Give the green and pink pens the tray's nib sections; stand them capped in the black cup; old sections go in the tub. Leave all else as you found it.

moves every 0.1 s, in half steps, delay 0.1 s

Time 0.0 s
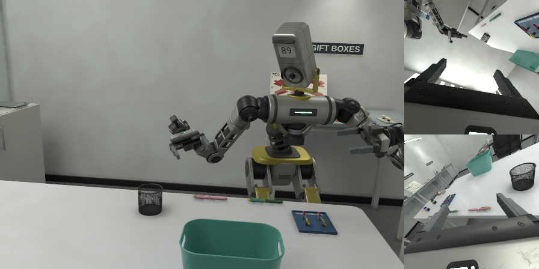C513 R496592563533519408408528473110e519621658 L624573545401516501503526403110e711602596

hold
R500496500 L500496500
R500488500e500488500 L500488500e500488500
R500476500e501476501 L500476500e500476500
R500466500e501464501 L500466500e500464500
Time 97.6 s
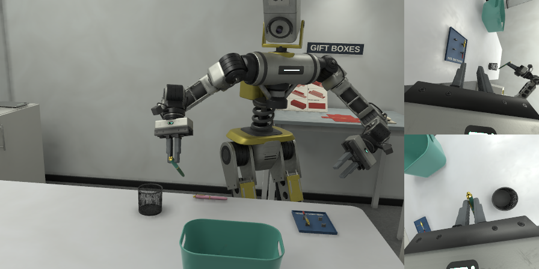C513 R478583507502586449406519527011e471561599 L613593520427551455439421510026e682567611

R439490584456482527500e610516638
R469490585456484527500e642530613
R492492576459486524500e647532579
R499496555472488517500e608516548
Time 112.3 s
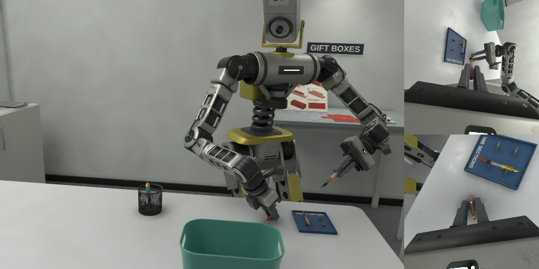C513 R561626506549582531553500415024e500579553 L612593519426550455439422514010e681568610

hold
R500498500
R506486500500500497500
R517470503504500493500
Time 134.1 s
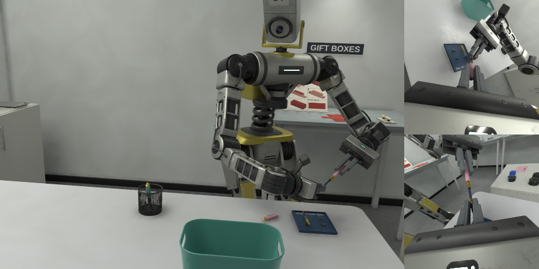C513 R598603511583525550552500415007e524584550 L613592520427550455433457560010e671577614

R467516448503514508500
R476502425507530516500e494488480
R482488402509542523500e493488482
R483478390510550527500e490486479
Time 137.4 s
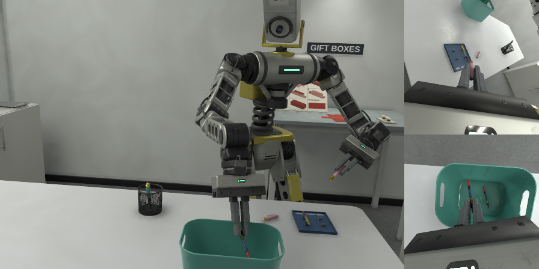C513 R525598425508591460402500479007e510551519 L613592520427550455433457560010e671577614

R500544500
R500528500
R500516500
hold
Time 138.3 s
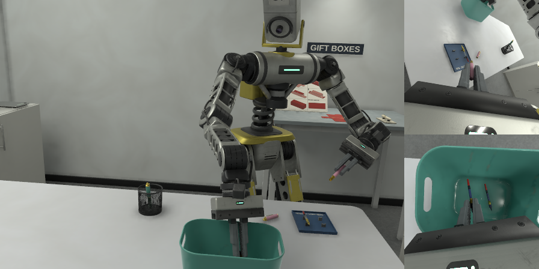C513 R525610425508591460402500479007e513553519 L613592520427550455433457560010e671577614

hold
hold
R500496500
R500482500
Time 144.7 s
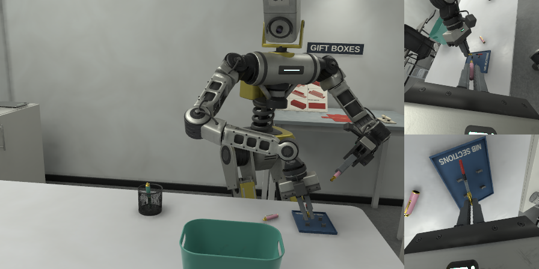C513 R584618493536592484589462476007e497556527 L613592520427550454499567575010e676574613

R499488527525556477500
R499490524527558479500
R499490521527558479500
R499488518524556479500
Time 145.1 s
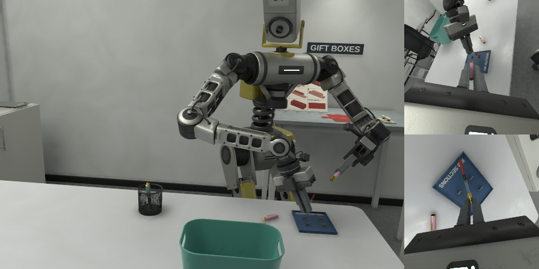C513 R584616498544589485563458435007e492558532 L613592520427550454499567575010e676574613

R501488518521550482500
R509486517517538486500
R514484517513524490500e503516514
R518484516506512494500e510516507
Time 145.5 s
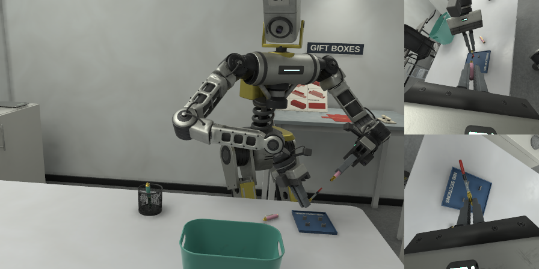C513 R584613502549585482535462415007e490560536 L613592520427550454499567575010e676574613

R520486514
R514490508
R508494506
hold
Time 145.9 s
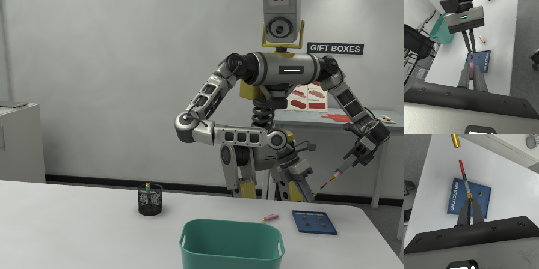C513 R588610505550584482530463412007e492563536 L613592520427550454499567575010e676574613

hold
hold
R501500499
R504500499
R508498500500498500500
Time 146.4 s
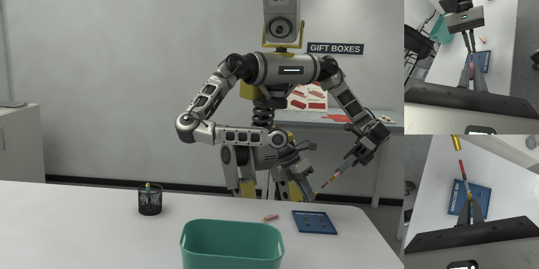C513 R589610505550584482530463412007e492563536 L613592520427550454499567575010e676574613

R508498500
R508498500499498499500
R510496501499498499500
R511496503499498499500
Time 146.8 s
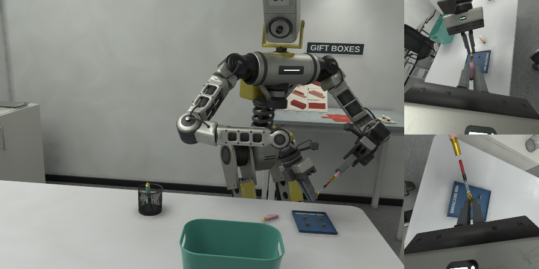C513 R591609505551584482531463413007e494563536 L613592520427550454499567575010e676574613

R510494504
R508494506
R508494506
R507496504
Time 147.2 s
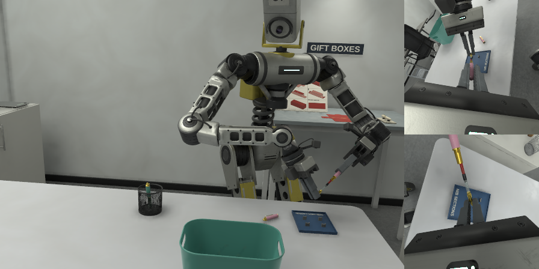C513 R593608506552584482531462413007e495564535 L613592520427550454499567575010e676574613

R507496504
R507496504
R507496504
hold
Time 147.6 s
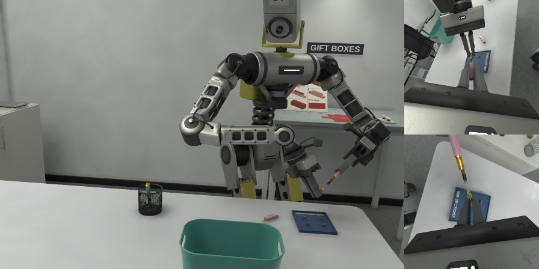C513 R594607507552584482531462413007e496565535 L613592520427550454499567575010e676574613

R501498501
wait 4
R501498501
L500500500494504497500
R503498503 L500500500483512489500
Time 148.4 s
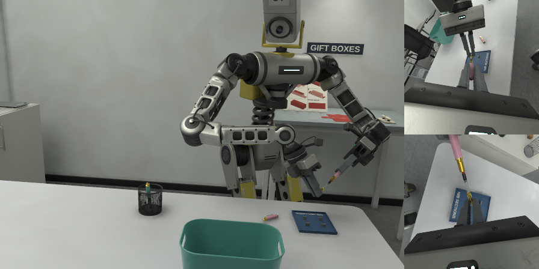C513 R595607507552584482531462413007e496565535 L613592520427550454500567574010e676574613

R504498504 L500500500476518484500
R504496504 L501500501472520483500
L501502501472518483500
R503498500 L500502500475518483500
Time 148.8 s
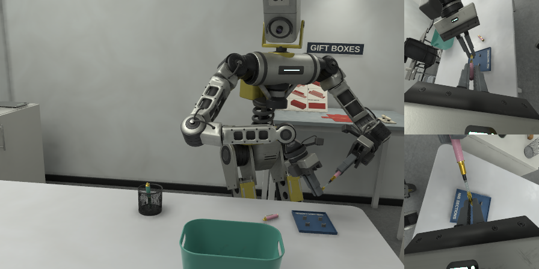C513 R595606508551584482531462413007e497565535 L613592520426550455514577562010e676573613

R504498501 L499502501475518483500
R506496503 L499502501473520482500
R507494504 L497500500484510490500
R507494504 L500500497507496504500
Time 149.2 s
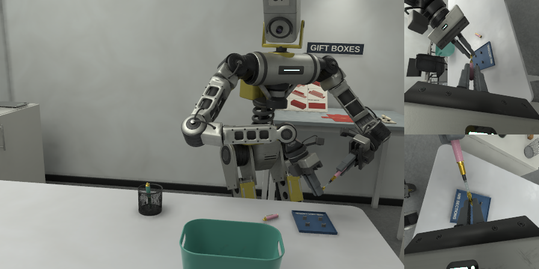C513 R596606508551584482531462413007e498565535 L614592521427551455532584543010e677572613

R507496504 L500500500523484514500
R508496506 L500498500527480518500
R508494506 L500498500527480518500
R507494504 L501498499527482518500
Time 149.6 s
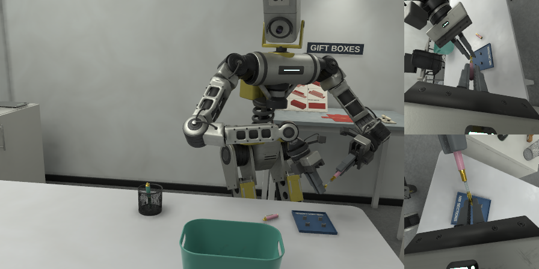C513 R598605509552584482531462413007e499566534 L613592521427550455520580557010e676573613

R507496504 L500500500528482517500
R508494506 L499500499528482517500
R508494506 L499500499521486513500
R508494506 L500500500508492506500
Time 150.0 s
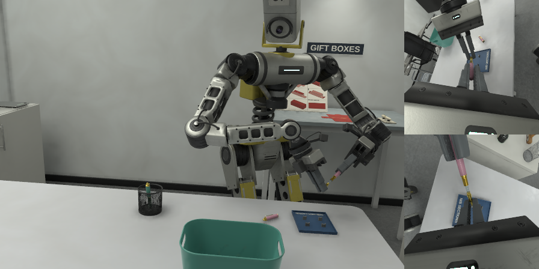C513 R599604510551584482531462413007e501566534 L613592520426550455504570572010e676573613

R508494506
R508494506 L500500500500500500500
R508494506
R508494506
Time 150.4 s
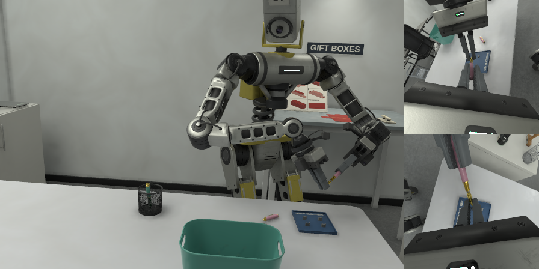C513 R601602511551584482531462413007e503567533 L613592520426550455499566575010e676573613

R508494506
R508494506
R510494507
R511492508
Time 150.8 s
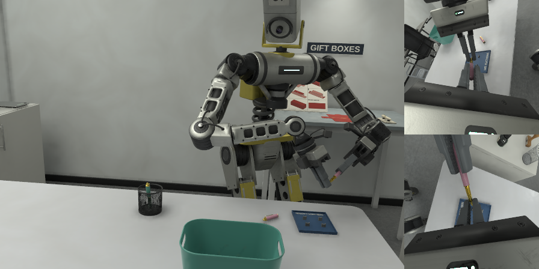C513 R603601512551584482531462413007e504567533 L614592520427550455499566575010e676573613

R500500500500500500500 L500500500
R499500499501498499500
hold
R500500500
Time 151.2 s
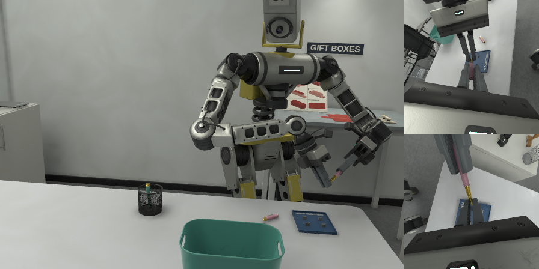C513 R603601512551584482531463413007e504567533 L614592520426550455499567575010e676573613

hold
hold
R499500501499498499500 L499502499
L496502499494504497500
R501500501 L497502497469522480500
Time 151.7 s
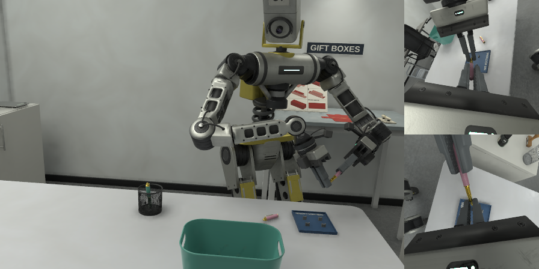C513 R602601512551584482532462413007e504567533 L614592520426550455500567574010e676573613

L497502497439540462500
R503498503501500499500 L499502499425550453500
L499500499421552452500
L497500497419554451500
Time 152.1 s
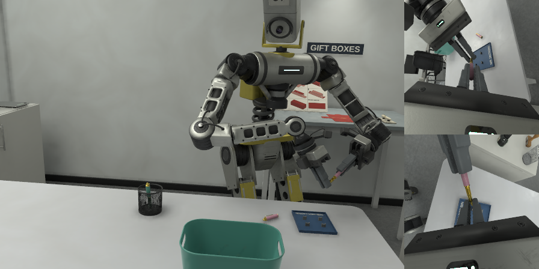C513 R602601512551584482531462413007e504567533 L614592520426551455538586535010e677572613

L497500497419554451500
L497498497421554452500
L496498499421554452500
L496498499419554453500
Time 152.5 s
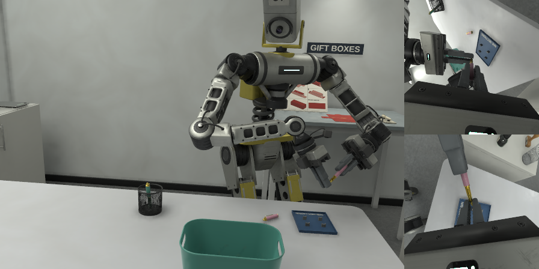C513 R602601512551584482531462413007e504567533 L614592520427551455565571475010e679571613

L496498499419554453500
L496498499419554453500
L494498497419554453500
R503502503 L493498499422554453500
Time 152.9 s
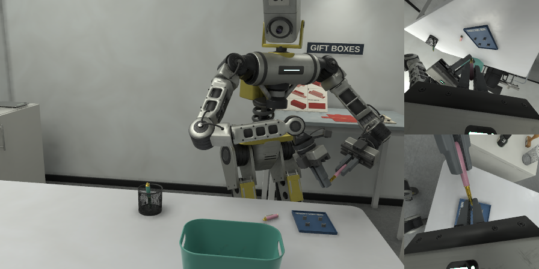C513 R602601512551584482531462413007e504567533 L614592520427551454557508418010e680570612

L494496500422554453500
L494496500419556453500
L494496500419556453500
L494498500422556453500
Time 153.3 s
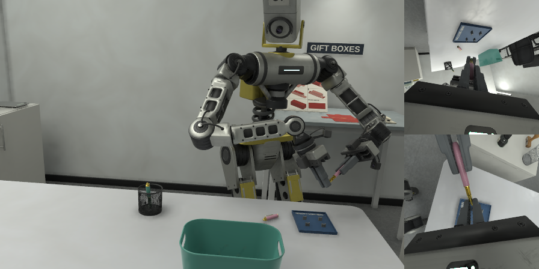C513 R602601512551584482531462413007e504567533 L614592520427551454520451415010e681569612

L493498501422556453500
L493498501421556452500
R503500500 L493498501421556452500
L494498500422556453500
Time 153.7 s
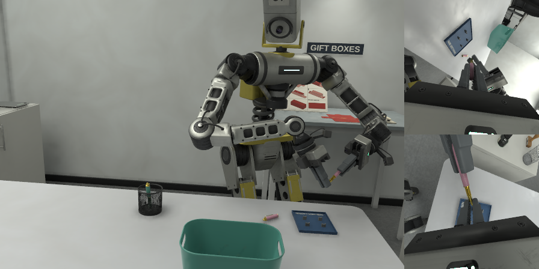C513 R602601512551584482531462413007e504567533 L614592520427551454462414466010e682568612

L494500500428552456500
L496500501453534473500
L494500503482514490500
hold
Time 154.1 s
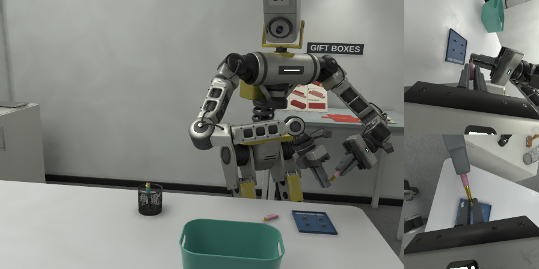C513 R602601512551584482531462413007e504567533 L614592520427550454438423514010e682567612

hold
L496500501501502501510
L496500501501502501508
hold
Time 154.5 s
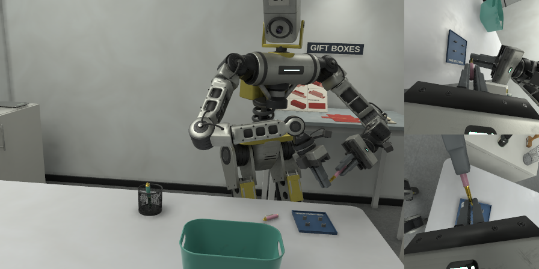C513 R602601512551584482531462413007e504567533 L614592520427550454437424516011e682567612

hold
L500500500506498503500
L500500500534478520500
L500500500565456540500
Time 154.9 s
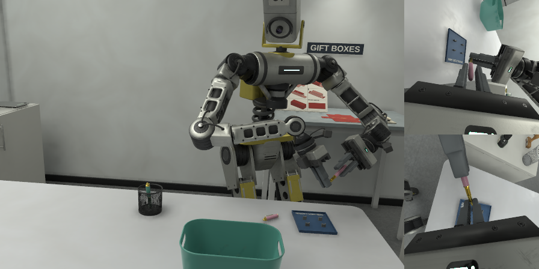C513 R603601512552584482531462413007e504567533 L613592520426550455439421511018e682567611

L500500500578446549500
L500500500582444551500
L500500500582444551500
L500500500582444551500
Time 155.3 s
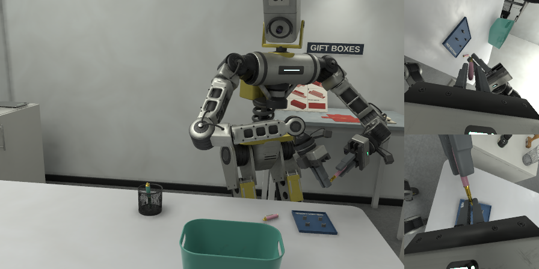C513 R603601512552584482531462413007e504567533 L613592520426550455478419445018e681568612

L500500500582444551500e493510504
L500500500582444551500
L499500501582444551500
L500498500582444551500
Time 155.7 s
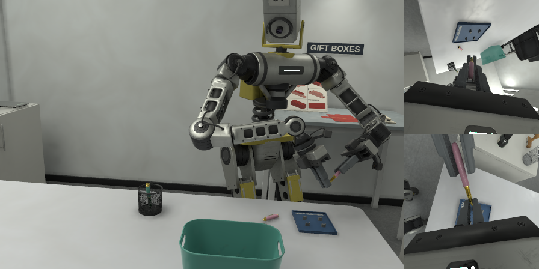C513 R603601512551584482531462413007e504567533 L613592520426550455533468411018e680570612

L500500500582444551500
L500500500582442551500
L500500500582442551500
L500500500583444552500
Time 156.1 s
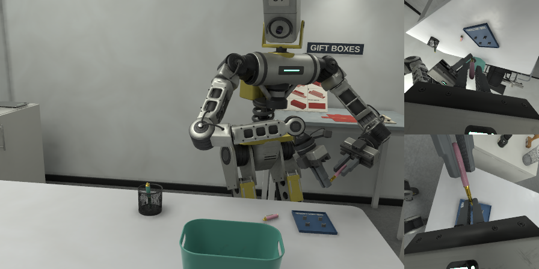C513 R603601512551584482531462413007e504567533 L613592520427550454564529429018e679570612

L500500500583444552500
L500500500582444551500
L500500500582444551500
L500500500582444551500
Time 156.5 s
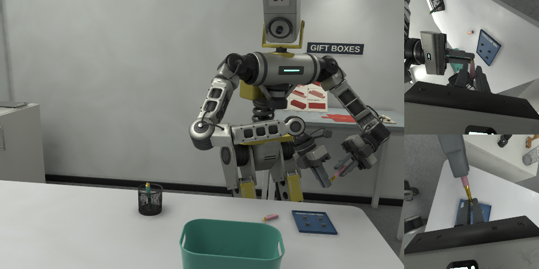C513 R603601512551584482531462413007e504567533 L613592520427550454560580491018e678571613

L500500500582444551500
L500500500576448548500
L500500500550468530500
L500500500518488510500
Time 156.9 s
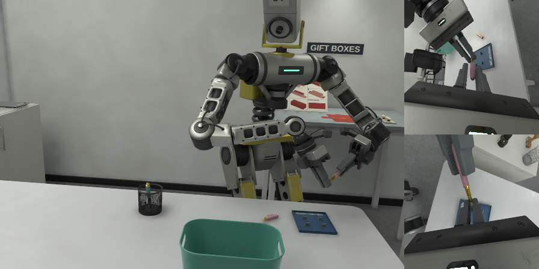C513 R603601512551584482531462413007e504567533 L613592520426550454514577562018e677573613

hold
hold
L500500500500500500497
hold
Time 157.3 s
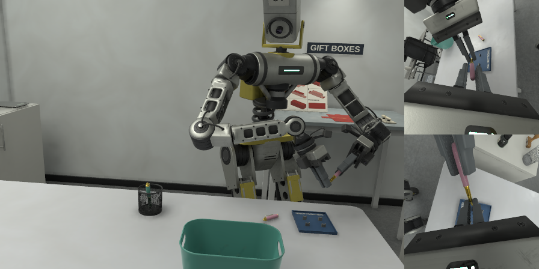C513 R603601512551584482531462413007e504567533 L613592520427551455511575565018e677573613

L500500500500500500497
hold
L500500500500500500497
hold
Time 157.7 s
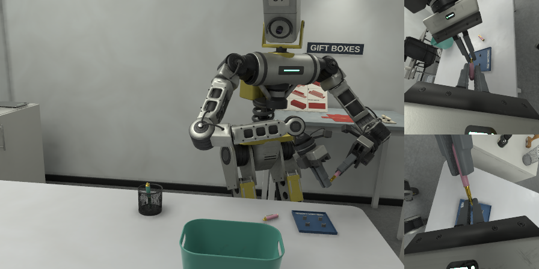C513 R603601512552584482531462413007e504567533 L613592520427551455511575565011e677573613

L500500500494504497500
L500500500465524479500
L500500500435544460500
L501500499421554452500
